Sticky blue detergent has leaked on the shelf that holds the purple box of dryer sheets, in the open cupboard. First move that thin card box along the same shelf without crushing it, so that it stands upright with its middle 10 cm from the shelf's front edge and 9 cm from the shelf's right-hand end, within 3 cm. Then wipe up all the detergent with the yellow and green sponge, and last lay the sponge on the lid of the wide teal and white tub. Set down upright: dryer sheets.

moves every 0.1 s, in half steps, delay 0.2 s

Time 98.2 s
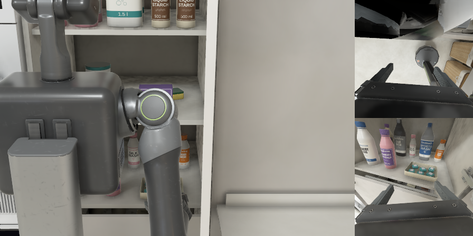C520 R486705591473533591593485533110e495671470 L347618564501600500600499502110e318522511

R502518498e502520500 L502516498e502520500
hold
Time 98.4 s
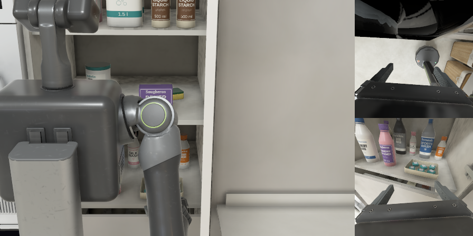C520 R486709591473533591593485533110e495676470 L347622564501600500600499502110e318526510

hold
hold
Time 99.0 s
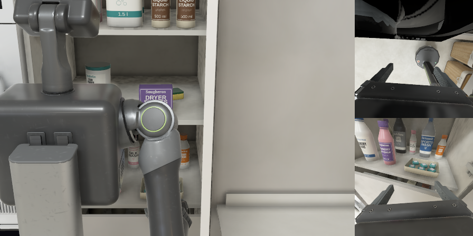C520 R486710591473532591593485533110e496676470 L347623564501600500600499502110e318526510

R488442483519496510500
R496434478520500514500
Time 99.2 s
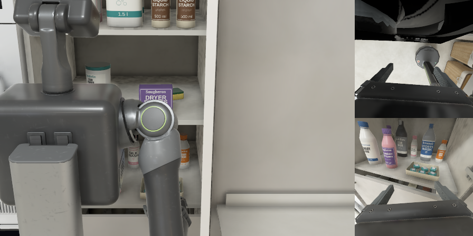C520 R484704590470526592593485535110e495675468 L347623564501600500600499502110e319526510

R506430477520506516500
R516422482522510516500
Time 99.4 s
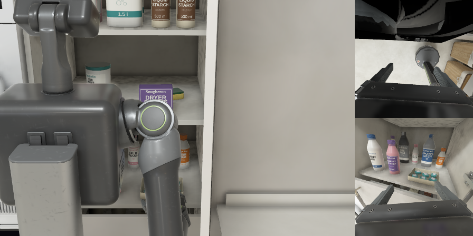C520 R483697588469517593593488534110e495674464 L347623564501600500600499502110e319526510

R523412491524514517500
R528404503524518519500
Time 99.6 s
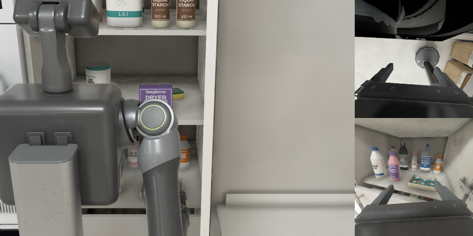C520 R485688586471508595595491529110e495672461 L347623564501600500600499502110e319526510

R530398515526520519500
R527394525526518517500
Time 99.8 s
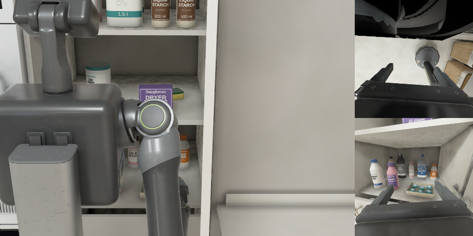C520 R488678586478498597597495522110e495671460 L347623564501600500600499502110e319526510

R524394532526516515500
R520394534526514515500
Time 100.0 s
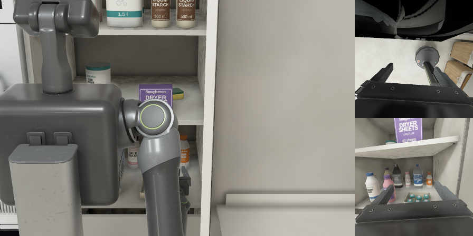C520 R491666589485487598599500515110e495672462 L347623564501600500600499502110e319526510

R516396534526512513500
R512396535525510509500
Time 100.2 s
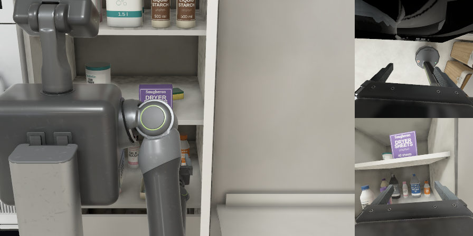C520 R493655593491477597599504510110e496675467 L347623564501600500600499502110e319526510

R508396535525510507500
R506394534525510505500
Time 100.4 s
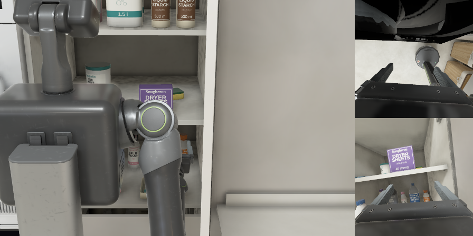C520 R494644597496468595599507507110e496678474 L347623564501600500600499502110e319526510

R503394532523510504500
R501396532523512504500
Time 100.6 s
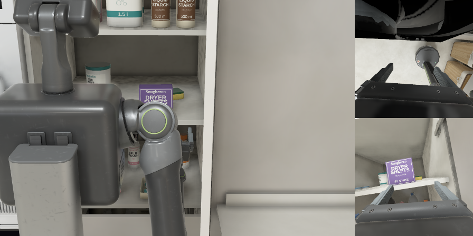C520 R495632601500459591600509504110e497681483 L347623564501600500600499502110e319526510

R501398532520512502500
R502398534518514500500
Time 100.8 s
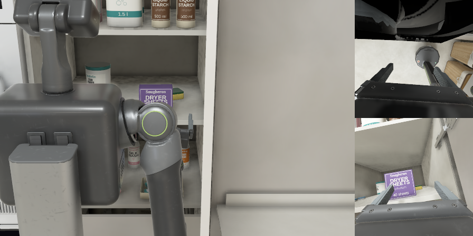C520 R495621605504452588600510501110e496684493 L347623564501600500600499502110e318526510

R502398534518518500500
R504402538514524500500
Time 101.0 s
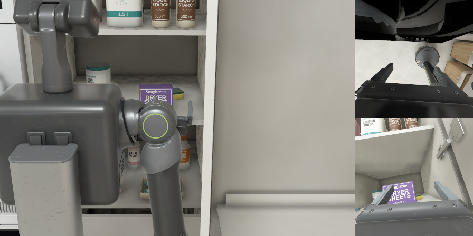C520 R495610609508446584599510496110e495685506 L347623564501600500600499502110e318526510

R507406542510528501500
R509416543504532502500
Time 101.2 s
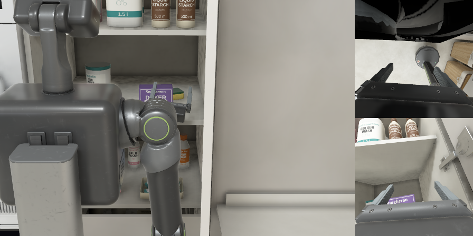C520 R495601612514442580599510491110e494685513 L347623564501600500600499502110e318526510

R513426545498534504500
R515444545494536505500
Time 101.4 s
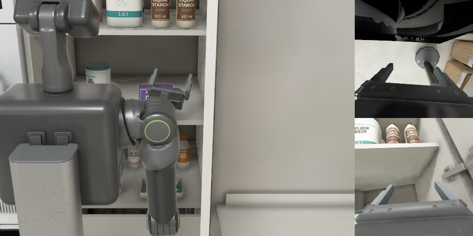C520 R496589619525440576597511477110e487682535 L347623564501600500600499502110e318527510

R513458541491536507500
R510472535489534507500
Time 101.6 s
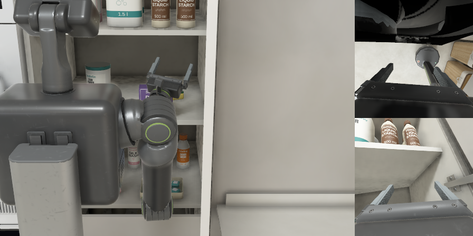C520 R497583624536442573592512463110e482677547 L347623564501600500600499502110e318527510

R507482531487532507500
R507490529485532510500
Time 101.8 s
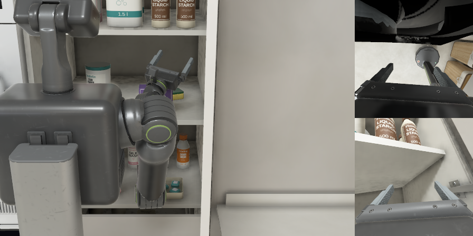C520 R498579629547446570586513451110e476673555 L347623564501600500600499502110e318527510

R503496526483530510500
R498502522483530510500
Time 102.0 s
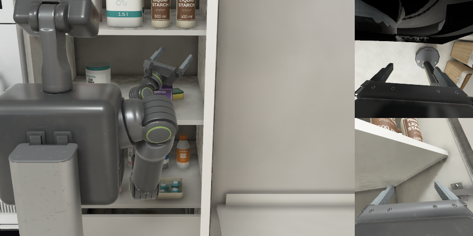C520 R498578632558452566579512440110e471668560 L347623564501600500600499502110e318527510

R494506517483532510500
R489508511483532510500
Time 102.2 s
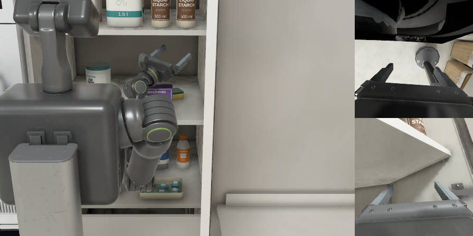C520 R498578635567458562571511431110e467664564 L347623564501600500600499502110e318527510

R485512506483530510500
R480516500485530510500
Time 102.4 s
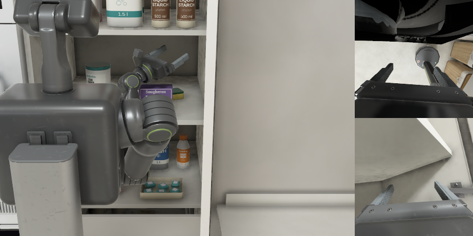C520 R497579637575465555561508422110e462660567 L347623564501600500600499502110e318527510

R475516497485532510500
R471518493487532511500
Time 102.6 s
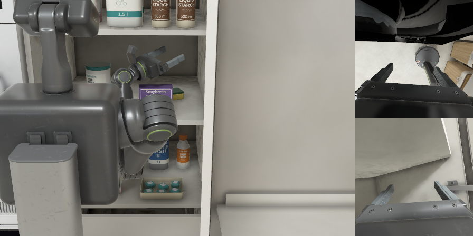C520 R494581637583471548552505414110e457657569 L347623564501600500600499502110e318527510

R466522488489532513500
R462528482490530515500
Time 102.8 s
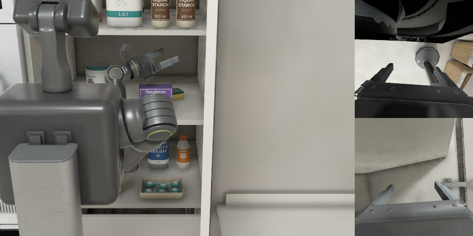C520 R490583637589477539540502408110e454653571 L347623564501600500600499502110e318527510

R459530478492530519500
R463532476495528525500
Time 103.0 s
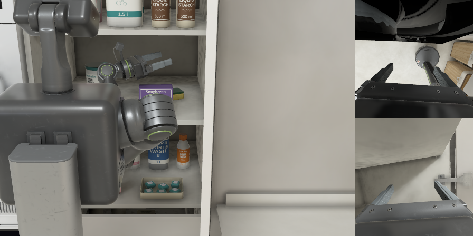C520 R487586636593481531532501405110e452651572 L347623564501600500600499502110e318527510

R469534477497524526500
R474534481497518528500
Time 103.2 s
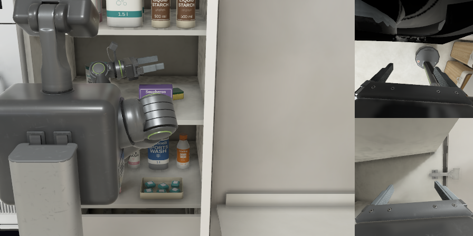C520 R482589634597489520521500402110e449647573 L347623564501600500600499502110e318527510

R480530484497514530500
R487524487497510526500
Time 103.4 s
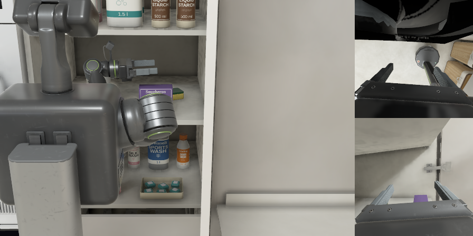C520 R478594631599502511511501401110e446642576 L347623564501600500600499502110e318526509

R491516491496506521500
R497508494
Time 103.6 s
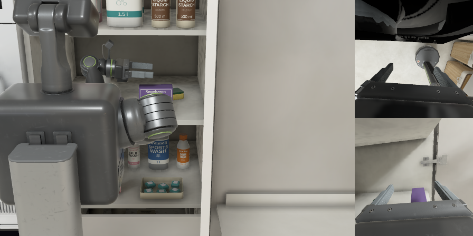C520 R476597630599512507507501400110e446639577 L347623564501600500600499502110e318526509

hold
hold
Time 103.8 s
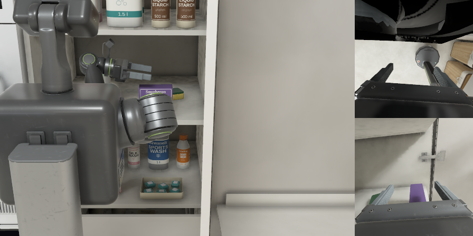C520 R475598630598517505506500400110e446638578 L347623564501600500600499502110e318526509

hold
hold
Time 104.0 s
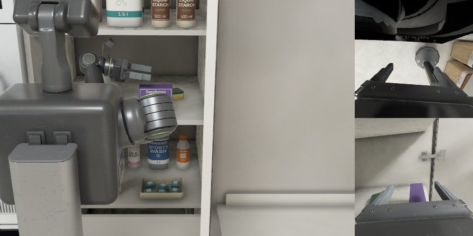C520 R475598630598517505506500400110e446638578 L347623564501600500600499502110e318526509

hold
R506498495
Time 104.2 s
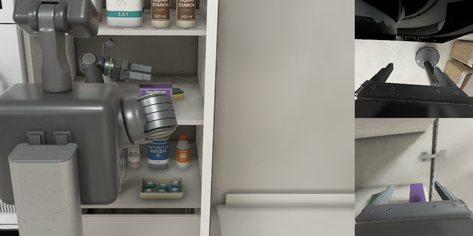C520 R475598630598517506506500400110e446638578 L347623564501600500600499502110e318526509

hold
hold
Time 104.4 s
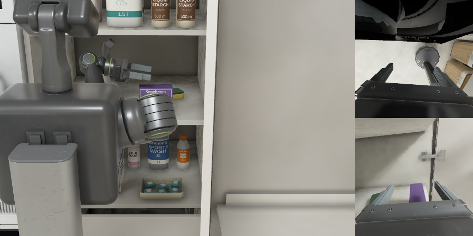C520 R475598630598517506506500400110e446638578 L347623564501600500600499502110e318526509

hold
R508514495500500502462
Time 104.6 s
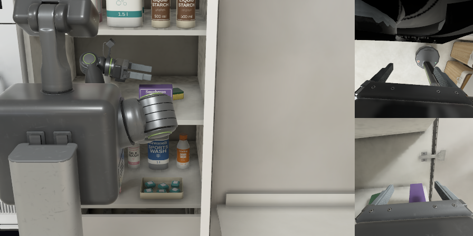C520 R475598630598517506506500400110e446638578 L347623564501600500600499502110e318526509

R513530495500500504500
R517542494501500506500
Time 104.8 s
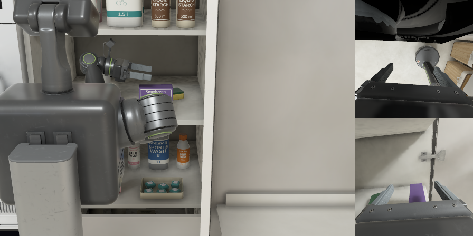C520 R476599630598517505506500400110e446639578 L347623564501600500600499502110e318526509

R519550494501500506500
R519552494501500506500
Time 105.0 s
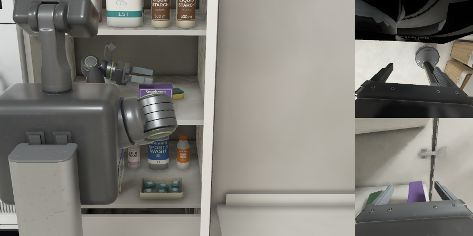C520 R477604629598519505506500400110e447641576 L347623564501600500600499502110e318526509

R517546494499500506500
R513536495
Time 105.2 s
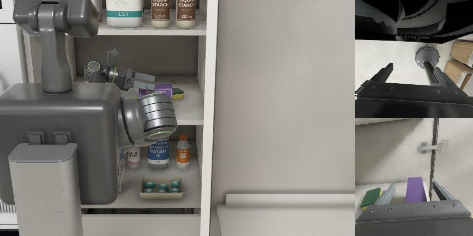C520 R479610629598521505506500400087e448645574 L347623564501600500600499502110e318526509

R512528497
R508514497
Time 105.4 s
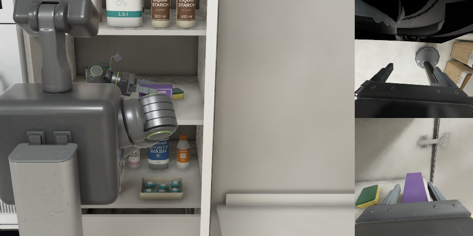C520 R481614629597523505506500400072e448647572 L347623564501600500600499502110e318526509

hold
hold
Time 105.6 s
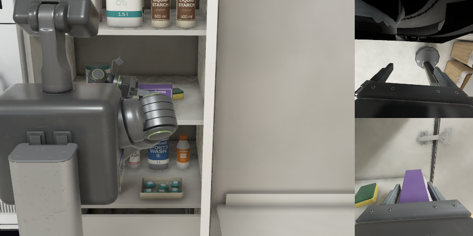C520 R481616629597523505506500400072e449649572 L347623564501600500600499502110e318527509

R502498496500500502497
R502498496500500502496
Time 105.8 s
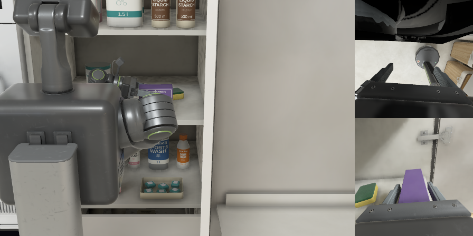C520 R481616629597523505506500400072e449649572 L347623564501600500600499502110e318527510

hold
R504500498
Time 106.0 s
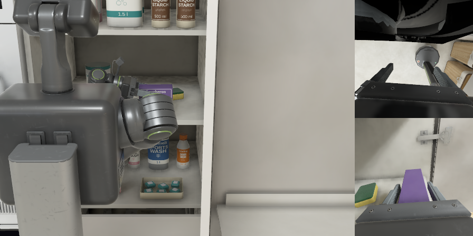C520 R481616629597523505506500400072e448648572 L347623564501600500600499502110e318527510

R504500498500500500497
hold
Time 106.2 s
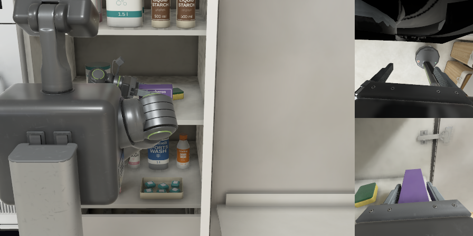C520 R481616629597524505506500400068e448648572 L347623564501600500600499502110e318526510

R502498498500500500497
hold
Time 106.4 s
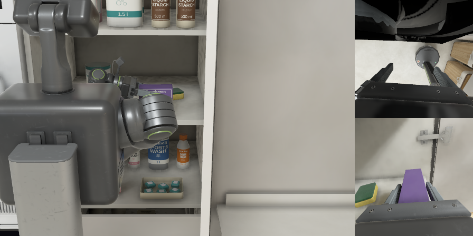C520 R481616629597524505506500400065e449648572 L347623564501600500600499502110e318526510

R504498498502500500497
R504500496
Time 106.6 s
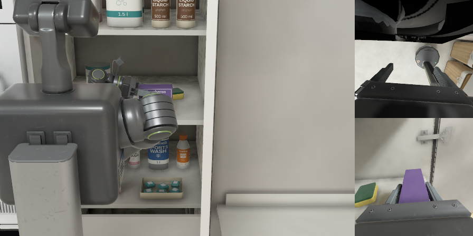C520 R481616629597523505506500400062e449648572 L347623564501600500600499502110e318526510

R504500496500500500497
hold
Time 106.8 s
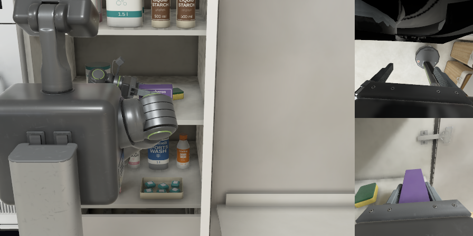C520 R481616629597523505506500400059e449648572 L347623564501600500600499502110e318526510

R502498498500500500497
hold
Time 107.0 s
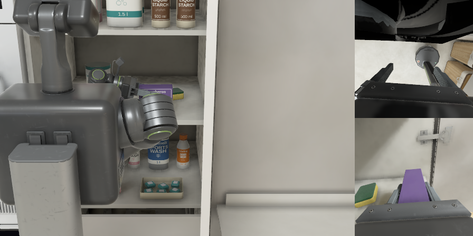C520 R481616629597523505506500400056e449649572 L347623564501600500600499502110e318526510

R504498498500500500497
hold
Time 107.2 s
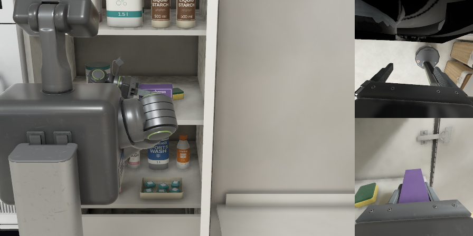C520 R481616629597523505506500400053e448648572 L347623564501600500600499502110e318526510

R504500496500500500497
hold
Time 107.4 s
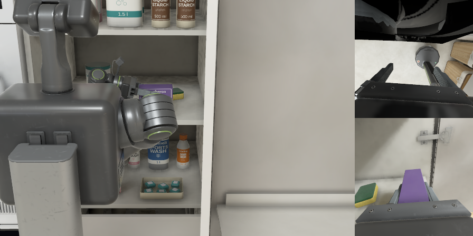C520 R481616629597523505506500400050e449648572 L347623564501600500600499502110e318526510

hold
R502500498500500500496
